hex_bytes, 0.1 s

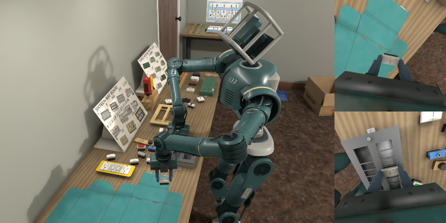R 45 973 1225, 0 100 0, -97 0 25, 44. L -27 907 905, 0 100 0, 100 0 5, 44. Base. Camera 1047, -1 53 85, 100 2 0

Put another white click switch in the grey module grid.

802800808800800800BB2800800800800800800BA2800800800
